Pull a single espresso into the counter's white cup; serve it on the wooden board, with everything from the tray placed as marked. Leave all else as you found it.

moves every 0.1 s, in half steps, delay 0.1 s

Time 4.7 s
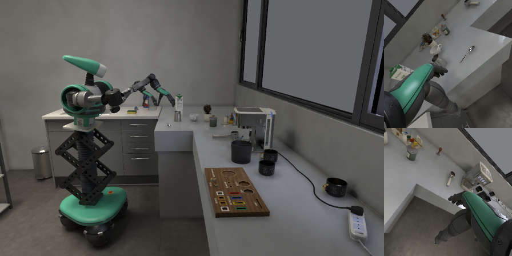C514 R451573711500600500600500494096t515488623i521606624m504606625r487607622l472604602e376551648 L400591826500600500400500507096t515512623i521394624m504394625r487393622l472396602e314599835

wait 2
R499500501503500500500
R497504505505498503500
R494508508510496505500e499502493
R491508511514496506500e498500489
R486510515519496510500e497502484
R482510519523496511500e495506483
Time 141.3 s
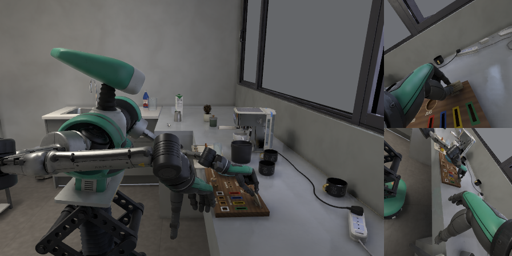C514 R499585378500600500544500590096t515488623i521606624m504606625r487607622l472604602e409542354 L562615466539591483408536485000t516459624i516444625m506455563r490457556l478458551e477600541

L516494499499498525500
L516494499499498525500
L514496501499500525500
L516498499497500524500
L514500498497498524500
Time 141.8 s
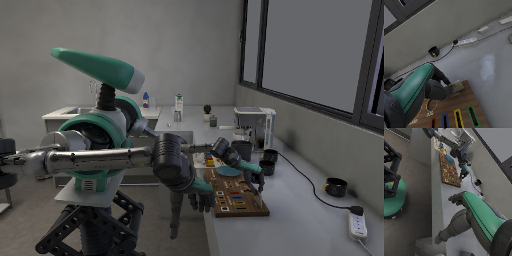C514 R499585378500600500544500590096t515488623i521606624m504606625r487607622l472604602e409542354 L565614466519597482403516484000t516459624i516444625m506455563r490457556l478458551e481594537

L513500499499498523500
L511502501498498518500
L508506503496498514500
L505508503494500508500
L497500500502500496500
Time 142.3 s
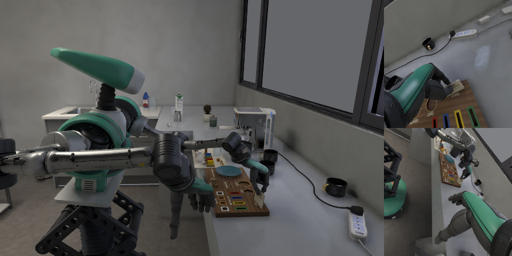C514 R499585378500600500544500590096t515488623i521606624m504606625r487607622l472604602e409541354 L567614466501598479402497482000t516458624i516444625m506455563r490457556l478458551e484589531

L496498498
Lt500492498i502510497
hold
hold
hold
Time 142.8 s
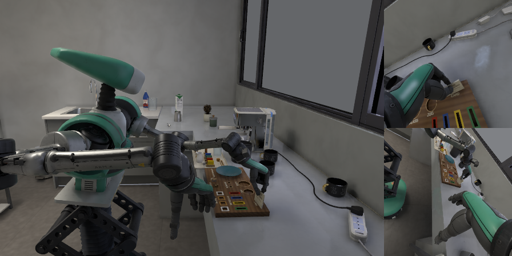C514 R499585378500600500544500590096t515488623i521606624m504606625r487607622l472604602e409542354 L567614466503598481402500482000t516459624i517444626m506455563r490457556l478458551e484590531

L499492501
L497486500502500496500
L494486500501502486500
L490494501501502477500
L486500502502502472500
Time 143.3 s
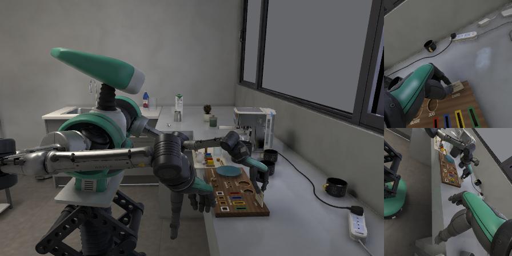C514 R499585378500600500544500590096t515488623i521606624m504606625r487607622l472604602e409542354 L566612466507598481402504483000t516459624i517444626m506455563r490457556l478458551e483590532

L483502502503502468500
L483504499503502465500
L483504499502502463500
L484504501503502468500
L487504501503502473500e486516526
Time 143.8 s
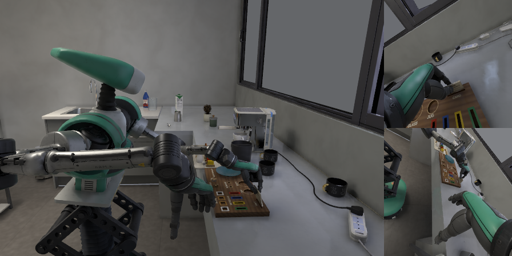C514 R499585378500600500544500590096t515488623i521606624m504606625r487607622l472604602e409542354 L564612466535592483407533484000t516459624i517444626m506455563r490457556l478458551e478598540

L492502500501502480500
L494502500501502489500
hold
hold
hold
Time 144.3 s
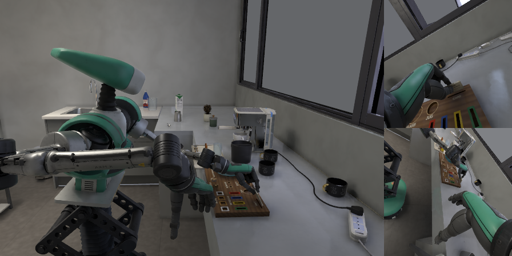C514 R499585378500600500544500590096t515488623i521606624m504606625r487607622l472604602e409542354 L562613466549586484413547486000t516459624i517444626m506455563r490457556l478458551e476601544

hold
hold
L501498501
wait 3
L500500500499500501500
L501502501498502507500
L501502501499506514500
L504502502497508521500
L501504501497508521500
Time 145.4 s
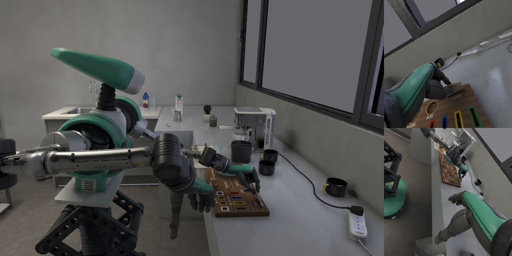C514 R499585378500600500544500590096t515488623i521606624m504606625r487607622l472604602e409542354 L563613466542589482409541488000t516459624i517444626m506455563r490457556l478458551e477600544

L500504500498506515500
L497502500
L494500500
L493502501499500501500
L493504501
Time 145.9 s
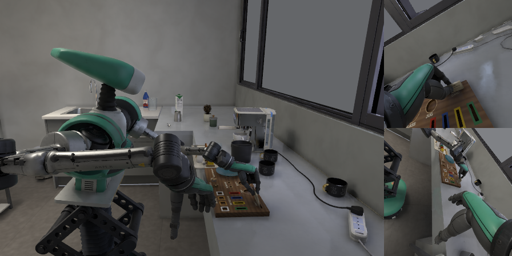C514 R499585378500600500544500590096t515488623i521606624m504606625r487607622l472604602e409542354 L562614466533592479406532491000t516459624i517444626m506455563r490457556l478458551e477599545

L497502500500500503500
L500500500500500506500
L506498500501500513500
L511496501499500520500
L516496499499498525500
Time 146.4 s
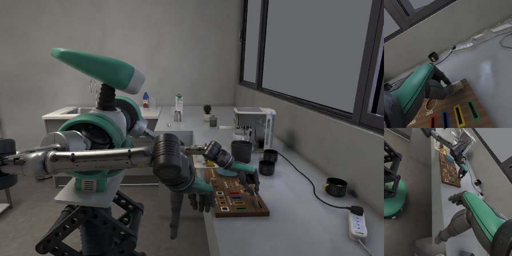C514 R499585378500600500544500590096t515488623i521606624m504606625r487607622l472604602e409542354 L562614466527594479404526491000t516459624i517444626m506455563r490457556l478458551e479598543

L516496499499498525500
L514494501499498525500
L514496501499498525500
L516496499499498525500
L516498499499498525500
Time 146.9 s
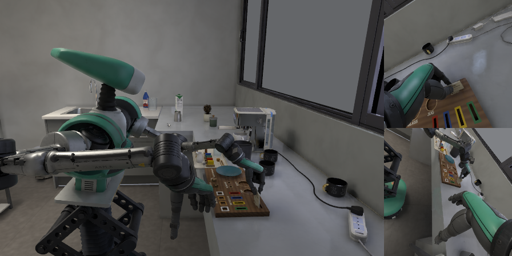C514 R499585378500600500544500590096t515488623i521606624m504606625r487607622l472604602e409542354 L564614466505597478401502489000t516459624i517444626m506455563r490457556l478458551e483591535

L516498499497498524500
L514500498499500523500e516460475
L511504501498500518500e515460484
L508504503495498512500e509472495
L505506506493498507500e505490503
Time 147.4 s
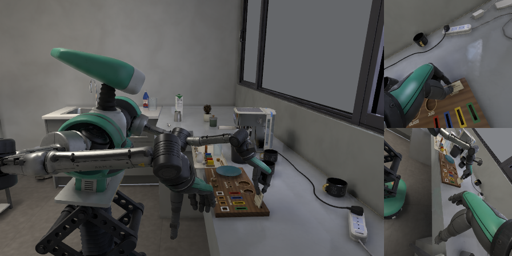C514 R499585378500600500544500590096t515488623i521606624m504606625r487607622l472604602e409541354 L567614465485596475402482489000t516459624i517444626m506455563r490457556l478458551e487582530

L502508509491500502500
L500512508493500501500
L499498499503500500500
hold
hold
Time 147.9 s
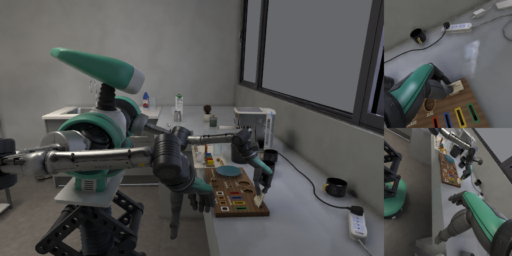C514 R499585378500600500544500590096t515488623i521606624m504606625r487607622l472604602e409541354 L568614466484595472403480489000t516459624i517444626m506455563r490457556l478458551e487582530

hold
hold
hold
L500490500
L499482499502500496500
L493484498501500486500
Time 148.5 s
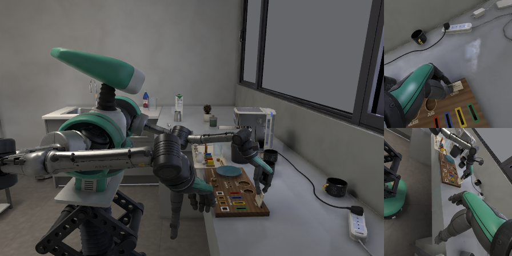C514 R499585378500600500544500590096t515488623i521606624m504606625r487607622l472604602e409541354 L568613466485595473402481489000t515459624i517444626m506455563r490457556l478458551e487582530

L489492499501500477500
L484500503503502470500
L483500502506502465500
L480502499505502463500
R500500500 L479502497505502463500
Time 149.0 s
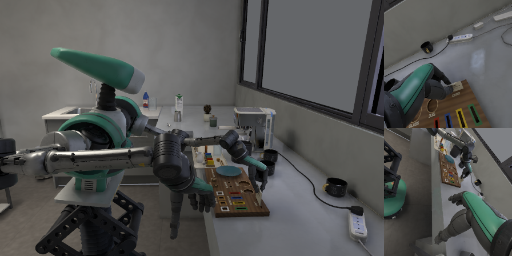C514 R499585378500600500544500590096t515488623i521606624m504606625r487607622l472604602e409541354 L565612466508597476401505489000t515459624i517444626m506455563r490457556l478458551e484588538

L482502498505502466500
L486502499503502470500
L489502499501502480500
L493502501502500487500e494504514
L497500500500500494500
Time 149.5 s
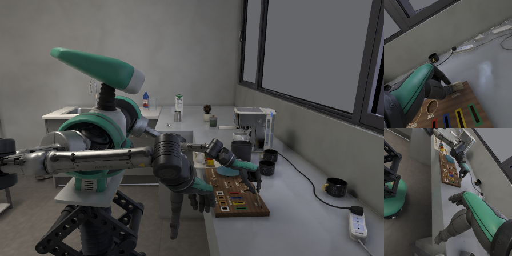C514 R499585378500600500544500590096t515488623i521606624m504606625r487607622l472604602e409542354 L563612466531593479405530491000t515459624i517444626m506455563r490457556l478458551e480595545

hold
hold
hold
L500498500501500499500
L499500501500498494500
L497504500501494489500
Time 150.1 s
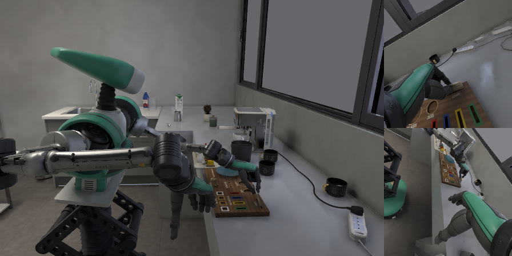C514 R499585378500600500544500590096t515488623i521606624m504606625r487607622l472604602e409541354 L563612466534592479406532491000t515459624i517444626m506455563r490457556l478458551e480595546

L496508501501492483500
L494508500502492482500
L494506500501494486500
L494504500500496492500t502491497i501511496
L494504500
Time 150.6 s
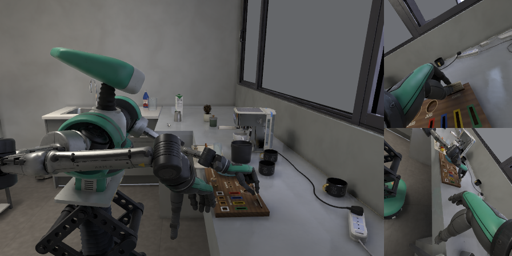C514 R499585378500600500544500590096t515488623i521606624m504606625r487607622l472604602e409541354 L562614466547587482412545485000t516459624i517445626m506455563r490457556l478458551e477598546

L494504500
L494502500
L494502500
L500500500500498506500
L504498499499498511500
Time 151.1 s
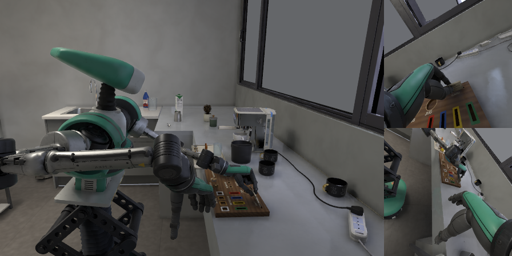C514 R499585378500600500544500590096t515488623i521606624m504606625r487607622l472604602e409541354 L561615466547587483412545485000t516459624i516445625m506455563r490457556l478458551e477599546

L510494499498498518500
L513494502499500523500
L514494501499500525500
L514494501499498525500
L514494498499498525500e520472477
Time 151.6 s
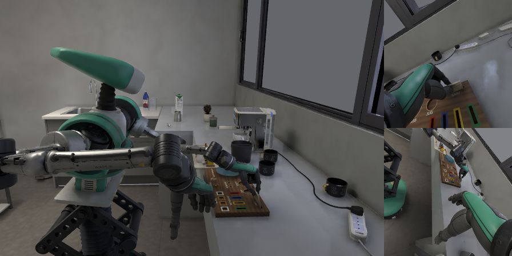C514 R499585378500600500544500590096t515488623i521606624m504606625r487607622l472604602e409541354 L563614466530594482405527484000t516459624i516445625m506455563r490457556l478458551e480596543

L516496499499498525500
L516496499499498525500
L514498501497498524500
L513500499499500523500
L513502499499500520500
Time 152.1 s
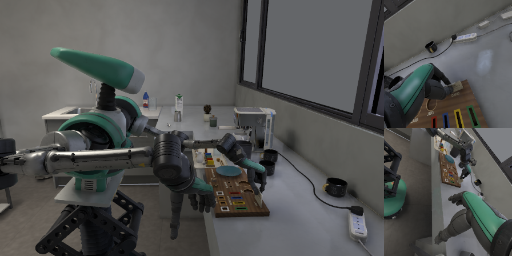C514 R499585378500600500544500590096t515488623i521606624m504606625r487607622l472604602e409541354 L566614466506598481402503482000t516459624i516445625m506455563r490457556l478458551e484588534

L511502501496498517500
L507504505494498511500
L504508507493500504500
L501510510492500500500
L500510506
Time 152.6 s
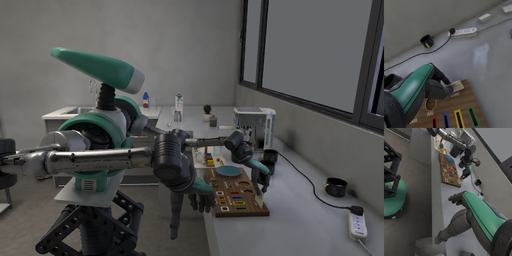C514 R499585378500600500544500590096t515488623i521606624m504606625r487607622l472604602e409541354 L567615466499597475402494482000t516459625i516445625m506455563r490457556l478458551e485587533

L500500500500500500500t500491497i502510496
L500498500501500501500
hold
hold
hold
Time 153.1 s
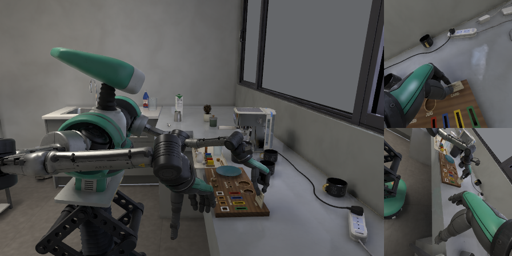C514 R499585378500600500544500590096t515488623i521606624m504606625r487607622l472604602e409541354 L567615466498597475402493482000t516459625i517445625m506455563r490457556l478458551e485588533

hold
hold
L500502503499500499500
L500506503
L499508501
L500500500
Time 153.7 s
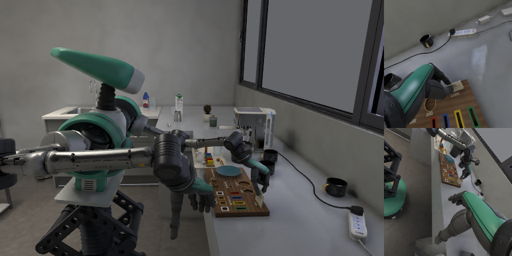C514 R499585378500600500544500590096t515488623i521606624m504606625r487607622l472604602e409541354 L567615466499597474402494482000t516459625i517445625m506455563r490457556l478458551e484588534

L500498500
hold
hold
hold
hold
